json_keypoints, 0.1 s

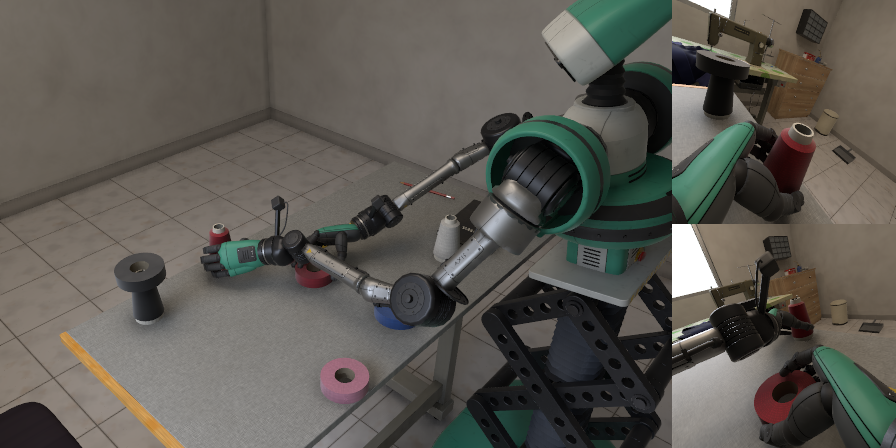R 493 300 776, -26 78 -57, 89 42 18, 74, tips 17 4 125, 21 84 127, 4 102 125, -13 98 121, -27 93 107. L 689 421 792, 84 -17 -51, -27 -95 -13, 50, tips 16 -14 124, 21 -77 125, 4 -80 126, -12 -80 122, -27 -76 109. Camera -307 1108 1615, 57 -62 -53, -73 -68 1
{"right": {"points": [523.4, 206.8, 844.5, 450.9, 280.5, 767.5, 534.6, 320.4, 784.6], "thumb": [16.6, 3.7, 125.0], "index": [20.9, 84.2, 126.7], "middle": [3.7, 101.9, 125.4], "ring": [-13.1, 97.9, 121.2], "little": [-27.5, 93.2, 107.4]}, "left": {"points": [588.1, 441.0, 853.2, 679.8, 387.7, 787.0, 698.5, 454.3, 796.3], "thumb": [16.0, -14.1, 124.4], "index": [21.4, -77.5, 125.5], "middle": [3.9, -80.2, 125.6], "ring": [-12.5, -79.7, 121.6], "little": [-27.5, -75.7, 108.8]}}

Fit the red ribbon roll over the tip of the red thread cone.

{"right": {"points": [523.3, 206.8, 844.4, 457.3, 283.7, 768.8, 527.7, 317.2, 783.1], "thumb": [14.7, 21.1, 124.0], "index": [20.7, 84.0, 126.4], "middle": [3.8, 91.8, 126.3], "ring": [-12.2, 89.8, 121.9], "little": [-27.6, 93.4, 107.3]}, "left": {"points": [588.3, 441.2, 859.7, 682.0, 395.0, 794.5, 696.7, 447.2, 801.7], "thumb": [15.2, -34.5, 121.3], "index": [21.0, -67.9, 124.3], "middle": [4.0, -71.5, 124.2], "ring": [-12.7, -76.9, 121.2], "little": [-27.5, -75.5, 108.9]}}
